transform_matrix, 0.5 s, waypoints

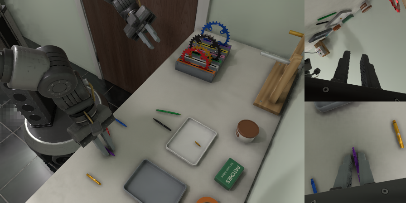R 408 -596 15, 27 -27 -92, -70 -71 0, 13. L 565 -289 141, 41 -90 -17, 69 18 71, 20. Camera 527 -906 594, 3 63 -78, 100 -8 -3
right matrix: 0.656 -0.703 0.274 0.408 -0.648 -0.711 -0.275 -0.596 0.388 0.003 -0.922 0.015; gripper: 0.013
left matrix: 0.601 0.685 0.412 0.565 0.407 0.182 -0.895 -0.289 -0.688 0.705 -0.170 0.141; gripper: 0.020

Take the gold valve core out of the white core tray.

right matrix: 0.638 -0.715 0.285 0.462 -0.654 -0.699 -0.289 -0.596 0.406 -0.001 -0.914 0.054; gripper: 0.024
left matrix: 0.603 0.683 0.412 0.565 0.408 0.180 -0.895 -0.289 -0.685 0.708 -0.170 0.141
